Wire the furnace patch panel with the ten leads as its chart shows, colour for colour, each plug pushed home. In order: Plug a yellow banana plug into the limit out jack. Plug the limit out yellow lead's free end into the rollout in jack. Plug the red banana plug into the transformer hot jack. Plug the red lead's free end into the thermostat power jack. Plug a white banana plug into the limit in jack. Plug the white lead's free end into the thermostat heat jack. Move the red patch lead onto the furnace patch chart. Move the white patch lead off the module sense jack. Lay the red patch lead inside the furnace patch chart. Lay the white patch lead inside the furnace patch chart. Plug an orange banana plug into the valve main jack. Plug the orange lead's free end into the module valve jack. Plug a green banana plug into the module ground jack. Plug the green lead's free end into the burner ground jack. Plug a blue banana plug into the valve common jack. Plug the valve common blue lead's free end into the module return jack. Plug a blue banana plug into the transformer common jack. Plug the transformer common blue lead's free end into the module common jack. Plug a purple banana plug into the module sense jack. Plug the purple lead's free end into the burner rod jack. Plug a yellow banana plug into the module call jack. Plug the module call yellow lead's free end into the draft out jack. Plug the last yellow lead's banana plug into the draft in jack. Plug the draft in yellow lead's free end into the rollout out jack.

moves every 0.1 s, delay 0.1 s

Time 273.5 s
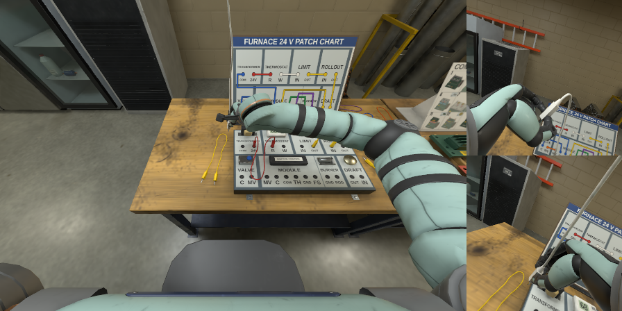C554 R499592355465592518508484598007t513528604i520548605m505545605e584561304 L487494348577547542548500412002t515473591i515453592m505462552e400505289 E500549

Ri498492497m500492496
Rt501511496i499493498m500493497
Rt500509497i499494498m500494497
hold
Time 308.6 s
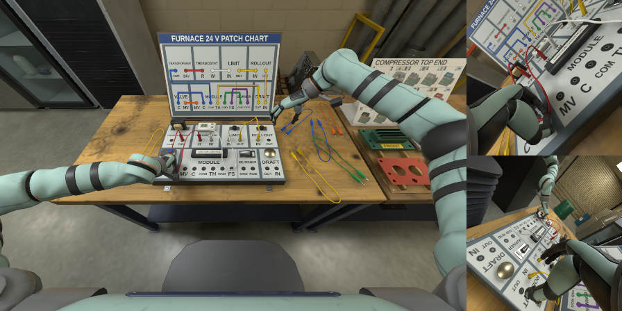C554 R546593356500600500400500502055t513506604i520573605m505573605e604553294 L443631329500600500499500400000t515469591i516457592m506463557e377567275 E500549

Lm500500498
L500498499m500500498
L501496499m500500498
L501490500e500493504
L501484500e499489504
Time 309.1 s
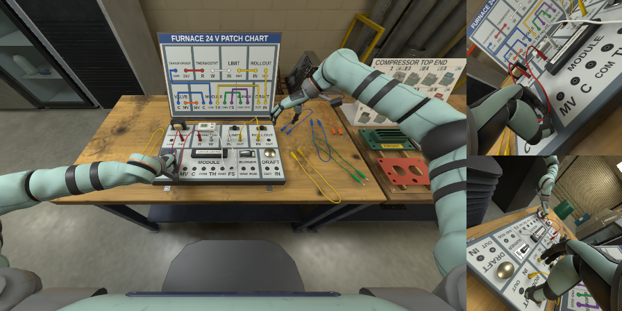C554 R546593356500600500400500502055t513506604i520573605m505573605e604553294 L443631329500600500499500400000t515469591i516457592m506463554e377566275 E500549

L502477501501500500500e499488503
L505469504503501500500m500499499e500486505
L506464507504500500500
L507462509505500500500
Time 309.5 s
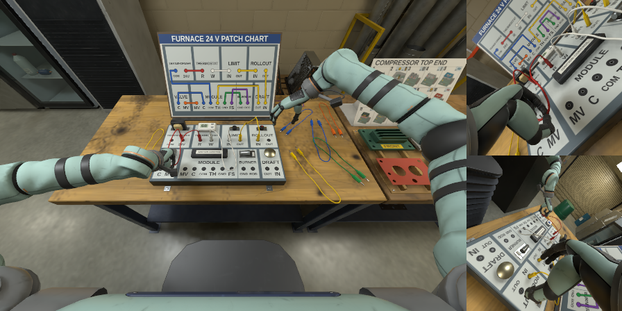C554 R546593356500600500400500502055t513506604i520573605m505573605e604553294 L444621331500600502498502400000t515469591i516457592m506462553e377561276 E500549

L507460513506500500500
L507460517505500500500
L507462520505500500500
L507464523505500500500
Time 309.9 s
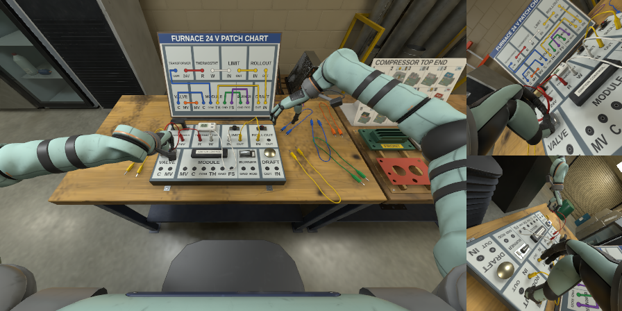C554 R546593356500600500400500502055t513506604i520573605m505573605e604553294 L447604337500599510498510401000t515469591i516457592m506462552e378554280 E500549

L507467526505500500500
L507470529506500500500
L506475533506500500500
L506480536506500500500
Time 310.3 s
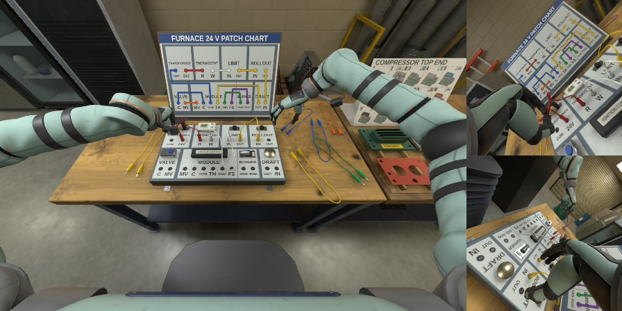C554 R546593356500600500400500502055t513506604i520573605m505573605e604553294 L451590349500598518498518402000t515469591i516457592m506462552e382550286 E500549

L506485538506501500500e516500517
L505490539506501500500
L503495540507500500500
L501501541507500500500
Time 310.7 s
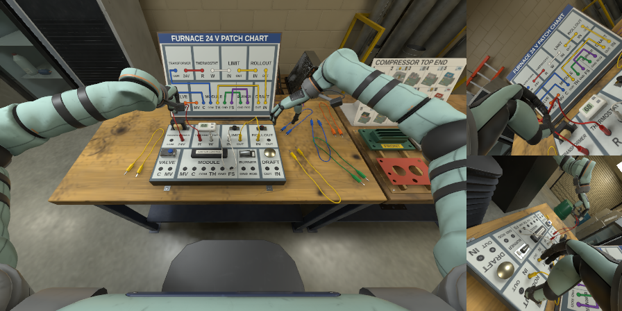C554 R546593356500600500400500502055t513506604i520573605m505573605e604553294 L453583367500597525497525403000t515469591i516457592m506462552e389550293 E500549

L500506541507500500500
L500511539507500500500
L500516537507500500500
L499521535507500500500
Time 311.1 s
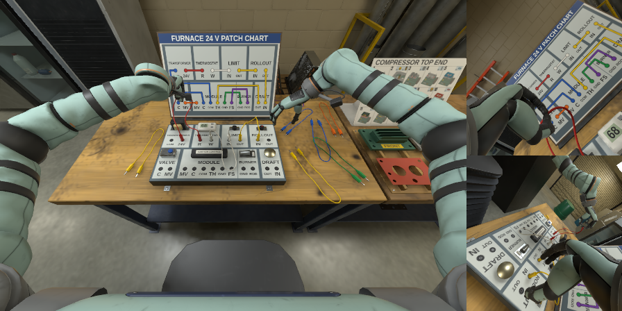C554 R546593355500600500400500502055t513506604i520573605m505573605e604553294 L454586385501594533498533406000t515469591i516457592m506462552e397555299 E500549

L499526532507500500500e522517510
L500530528508500500500e522518508
L500531523508500500500
L499531517507500500500
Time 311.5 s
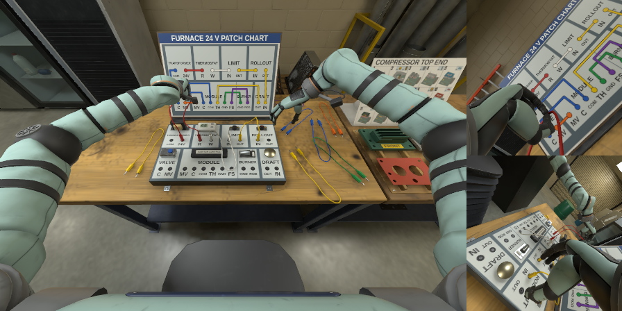C554 R546592355500600500400500502055t513506604i520573605m505573605e604552294 L454597401501591542498542409000t515469591i516457592m506462552e407562303 E500549

L499525512506500500500
L500516506504500500500
L500509502
hold
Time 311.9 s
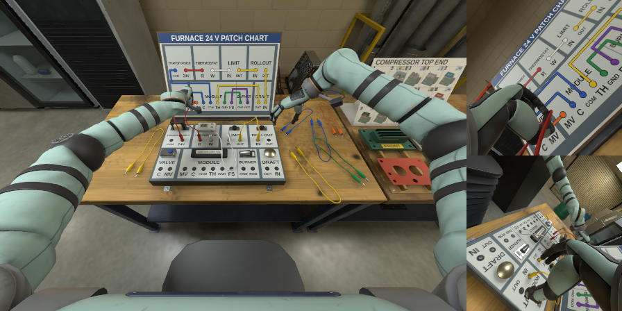C554 R546592355500600500400500502055t513506604i520573605m505573605e604552294 L455608408501587549498549413000t515469591i516457592m506462552e413569303 E500549

L500500498501500500500
hold
hold
Lt500494497i501505496m500501501
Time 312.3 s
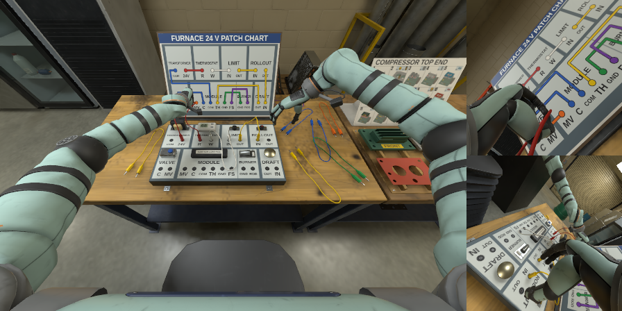C554 R546592355500600500400500502055t513506604i520573605m505573605e604552294 L455609408501587550498550413000t515469591i516457592m506462552e414570303 E500549

Lt499504500i499493499m500500502
Lt499515501i498480500m500503506
Lt498519500i497477499m500501508
Lt498516500i498481499
Lt499510500i499491499m499499505
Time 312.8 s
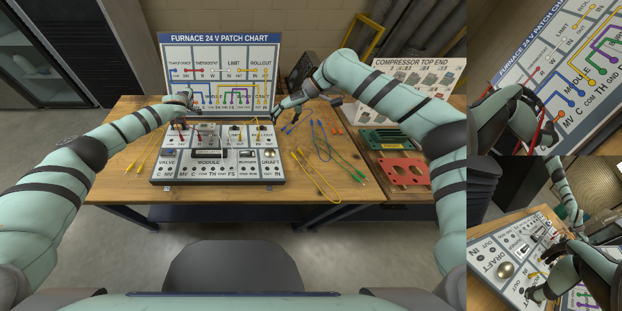C554 R546592355500600500400500502055t513506604i520573605m505573605e604552294 L455609408501587550498550413019t513483592i514438592m506464559e414570303 E500549

Lt500504499
Lt500502499
L499497498
L499493498
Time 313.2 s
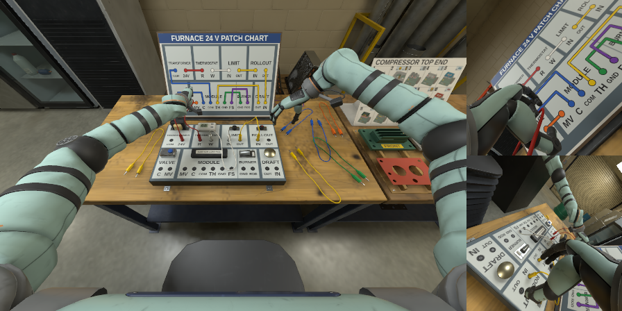C554 R546593355500600500400500502055t513506604i520573605m505573605e604552294 L454609408501587550498550413028t513489591i513433591m505463563e414570303 E500549

L500487496
L500481494
L499475492
L500470488
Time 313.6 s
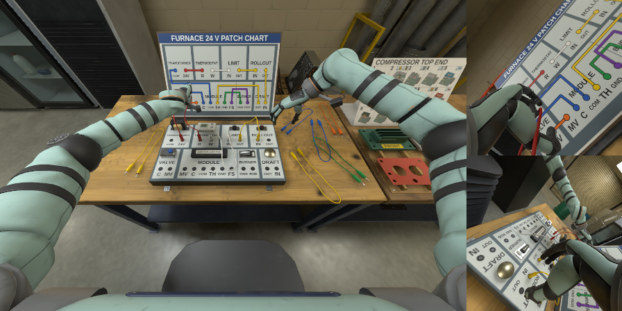C554 R546593355500600500400500502055t513506604i520573605m505573605e604553294 L454603406501587550498550413028t513489590i513433591m505463563e411568303 E500549

L500468481e483485496
L500469473e478485492
L501472466
L503477461498500500500
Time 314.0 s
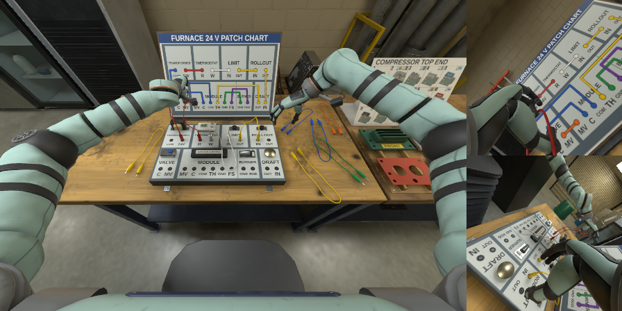C554 R546592355499600500400499502055t513506604i520573605m505573605e604552294 L454589397501586550498550414028t512489590i513433591m505463563e403562301 E500549

L508485460496500500500t501495500i501505500
L515496461494500500500t502489500i501510500
L521505462492500500500t500498500i500502500m500500499e500500500
L525513463491500500500t500501500i500501500e506503503
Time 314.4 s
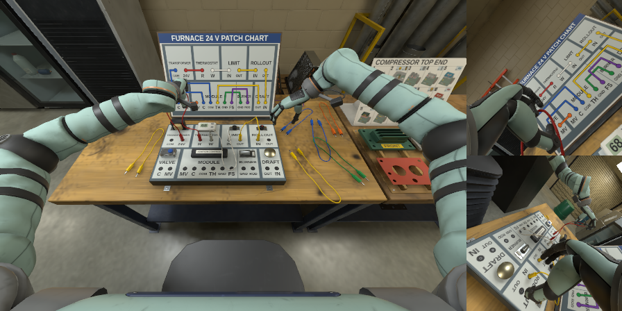C554 R546592355500600500400500502055t513506604i520573605m505573605e604553294 L459585380501589545498545411019t513483591i514439591m505463563e396561297 E500549

L528517464490500500500t500501500i500504500e510508505
L529518464490500500500t501498500i501505500e514511507
L529519463489500500500t501497500m500500501e516512507
L529519463489500500500t501495500e518512507
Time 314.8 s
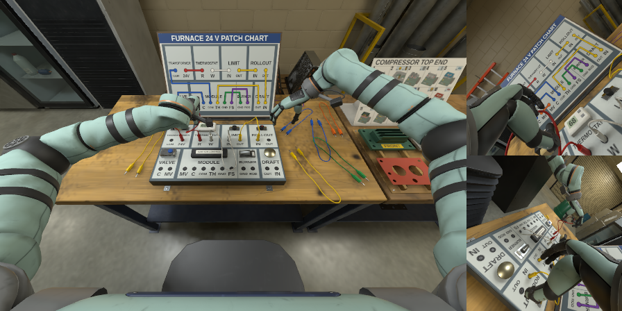C554 R546593355500600500400500502055t513506604i520573605m505573605e604553294 L471593363501595532498532405018t513483591i514442591m505463562e399564298 E500549

L528519464490500500500e520513507
L528519464490500500500t500501500i500501500e521513507
L529519464490500500500t500499499i500504499m500500499e523513507
L528519464490499500500t500499500i499500500m501500500e525513506
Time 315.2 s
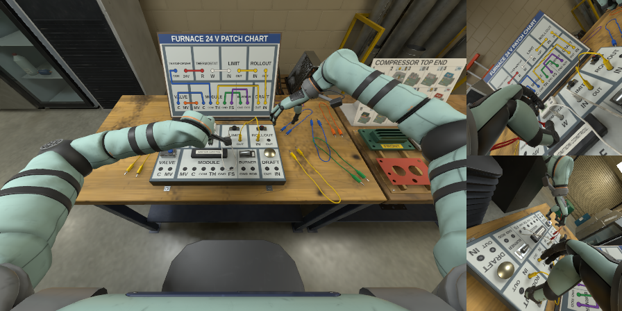C554 R546593356500600500400500502055t513506604i520573605m505573605e604553294 L483603347501599517498517401015t514481591i515443591m505463563e408570301 E500549

L526517466490499500500t500498499i500502499m500500499
L524515469491500500500t500499500i500499500m500500501
L518512476493500499500
L511507484496500499500i500499501
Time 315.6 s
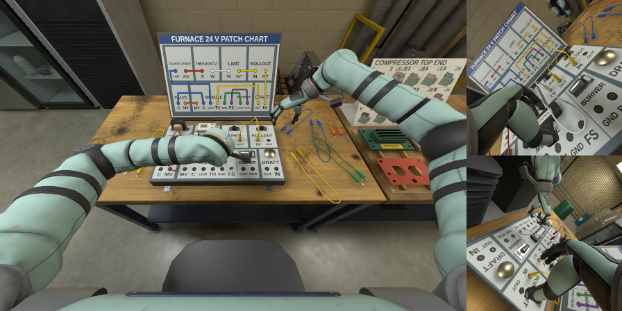C554 R546593356500600500400500502055t513506604i520573605m505573605e604553294 L494611332500600503499503400012t514479590i514444591m505463562e418576303 E500549

L505503491498500500500
L501500496
hold
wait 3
L499498499
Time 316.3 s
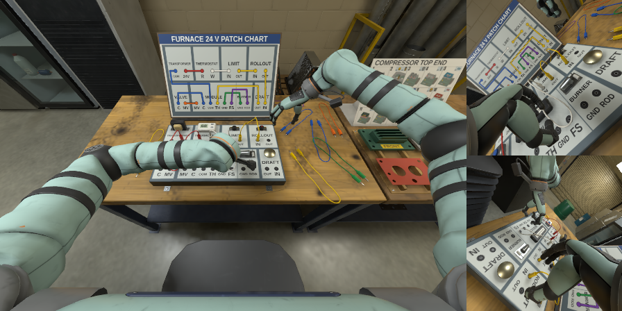C554 R546593356499600500400499502055t513506604i520573605m505573605e604553294 L496613329500600500499500400013t514479590i514443592m505463563e421577303 E500549

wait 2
L499507499
L500516499t500499500i500501500
L500522499499501500500
L499525500
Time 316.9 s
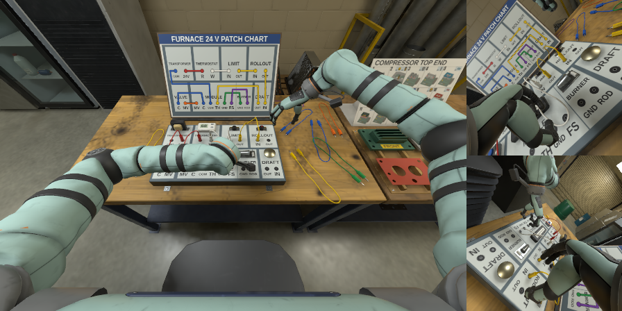C554 R546593356499600500400499502055t513506604i520573605m505573605e604553294 L497618329500600500498500400012t514478590i514443592m505463563e421579302 E500549

L499521499
L499515498
L499513499
L499512499
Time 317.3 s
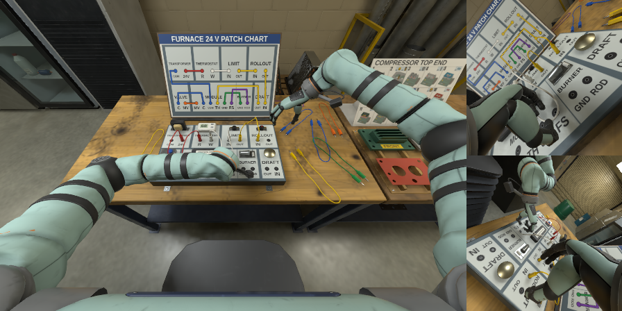C554 R546593356500600500400500502055t513506604i520573605m505573605e604553294 L496627329500600499498499400012t514478590i515444592m505463563e421584299 E500549

L500509499
L500505499
L499502499
hold
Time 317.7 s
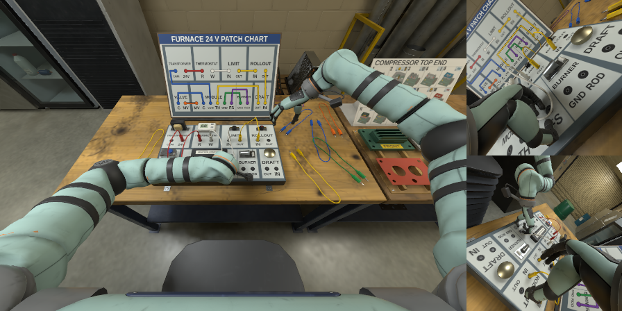C554 R546593356500600500400500502055t513506604i520573605m505573605e604553294 L497631329500600499498499400012t514478590i515444592m505463563e421586298 E500549

hold
Lt500498500i500503500
Lt500496500i500505500
hold
Lt501496500i501505500
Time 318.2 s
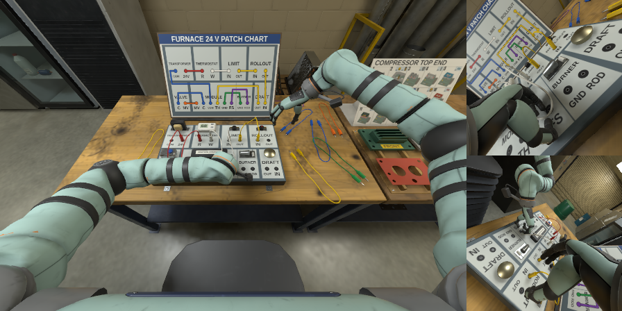C554 R546593356499600500400499502055t513506604i520573605m505573605e604553294 L496632329500600499498499400008t514476590i515447592m505463563e421586298 E500549

Li501505500
Li501505500
Lt500498500i500501500
Lt500498500
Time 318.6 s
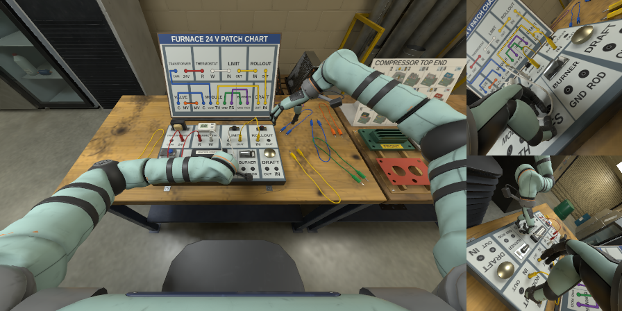C554 R546593356500600500400500502055t513506604i520573605m505573605e604553294 L496631329500600499498499400002t515472590i516451592m505463563e421586298 E500549

Lt500497500
Lt500496500
Lt500496500
Lt500496500
Lt500496500
Lt500496500
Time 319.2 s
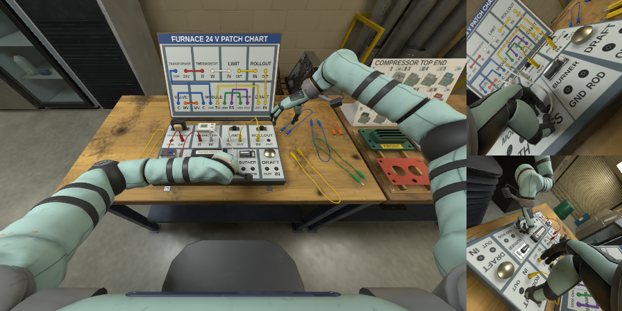C554 R546593356500600500400500502055t513506604i520573605m505573605e604553294 L496632329500600499498499400000t515468591i515451592m505463563e421586298 E500549

Lt500496500
Lt500496500
Lt500496500
Lt500498500i500501500
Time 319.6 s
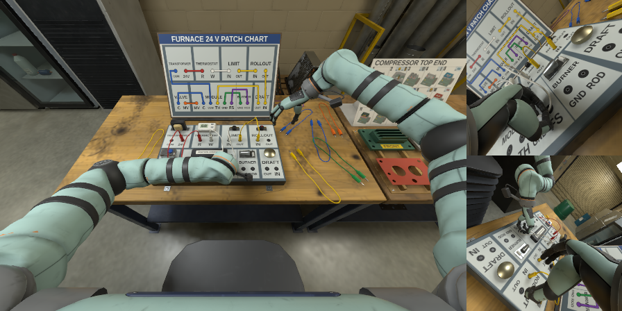C554 R546593356500600500400500502055t513506604i520573605m505573605e604553294 L496632329500600499498499400000t515463591i515451592m505463563e421586298 E500549

Lt500498498i501504498m500500499
L500499499t500496497i501506497m500500497
Lt500497498i501505498
Lt500496497i501506497m500500497
L501498502t500495497m500500497
L502497507501500500500i501507497
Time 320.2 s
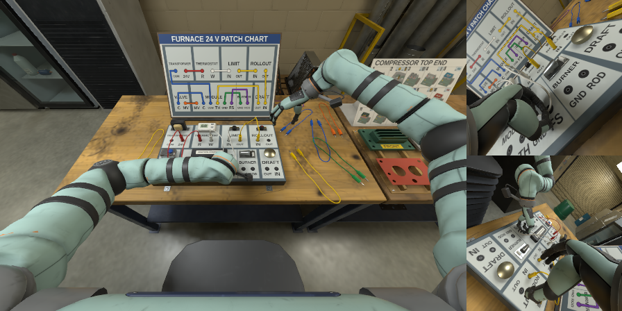C554 R546593356500600500400500502055t513506604i520573605m505573605e604553294 L496632329500600499498499400000t515463591i515451592m505463560e421586298 E500549

L504496514t500494496m500500497
L504496520500499501500t500496497i501505497e508491508
L503497524t500497498i501504498m500500497e508490509
L503498525501500500500t500496498e508493507
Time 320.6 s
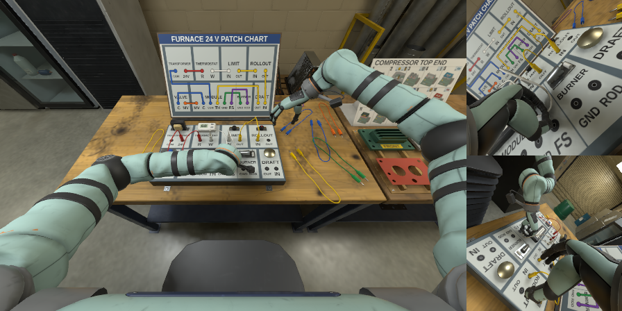C554 R546593356499600500400499502055t513506604i520573605m505573605e604553294 L498631337499600500499500400000t515463591i515451592m505463556e423584300 E500549

L503499523t500495497i501505497e508494505
L502500520i501506497m500499499
L501500514t500494497m500499498
L501500508t500493496i501507496
